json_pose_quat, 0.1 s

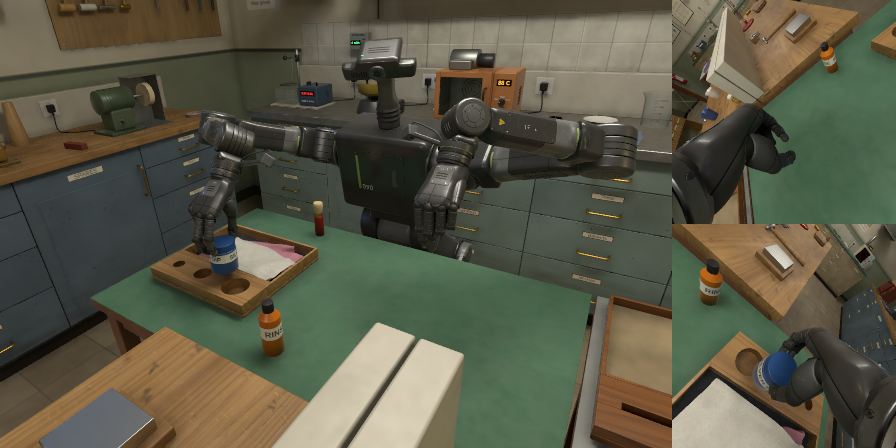R 590 -123 124, 0 -1 -100, 99 11 0, 51, tips 15 15 124, 24 81 125, 6 81 125, -10 43 56, -22 42 51. L 443 289 177, 0 1 -100, -100 1 0, 7, tips 15 -31 125, 15 -63 125, 7 -43 74, -10 -41 66, -22 -40 59. Base. Camera 1102 548 556, -73 -52 -45, -56 83 -5
{"right": {"position": [0.590, -0.123, 0.124], "rotation": [0.002, 0.666, 0.746, -0.002], "gripper": 0.051, "thumb": [0.015, 0.015, 0.124], "index": [0.024, 0.081, 0.125], "middle": [0.006, 0.081, 0.125], "ring": [-0.010, 0.043, 0.056], "little": [-0.022, 0.042, 0.051]}, "left": {"position": [0.443, 0.289, 0.177], "rotation": [0.001, -0.705, 0.710, 0.004], "gripper": 0.007, "thumb": [0.015, -0.031, 0.125], "index": [0.015, -0.063, 0.125], "middle": [0.007, -0.043, 0.074], "ring": [-0.010, -0.041, 0.066], "little": [-0.022, -0.040, 0.059]}, "base": [0.000, 0.000, 0.000]}

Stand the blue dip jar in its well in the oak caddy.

{"right": {"position": [0.589, -0.125, 0.125], "rotation": [0.001, 0.666, 0.746, 0.000], "gripper": 0.036, "thumb": [0.016, 0.035, 0.121], "index": [0.023, 0.069, 0.124], "middle": [0.006, 0.071, 0.123], "ring": [-0.010, 0.043, 0.055], "little": [-0.021, 0.042, 0.051]}, "left": {"position": [0.442, 0.287, 0.178], "rotation": [0.003, -0.705, 0.710, 0.004], "gripper": 0.008, "thumb": [0.015, -0.030, 0.124], "little": [-0.021, -0.040, 0.059]}, "base": [0.010, 0.032, 0.000]}
